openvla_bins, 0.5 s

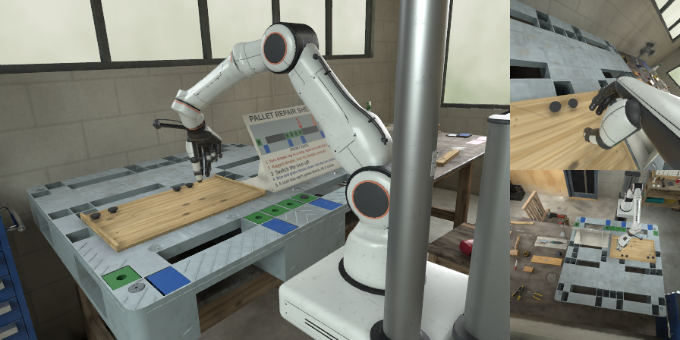R -193 14 1229, 7 96 27, 9 -28 96, 44, tips 21 34 177, 34 99 178, 9 99 178, -14 57 93, -31 55 84. Base. Camera 1396, -6 -96 -28

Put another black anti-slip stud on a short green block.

89 133 159 127 121 127 83 128 128 128 128 128 128 128 128 128 128 128 128 128 128 128 128 128 128
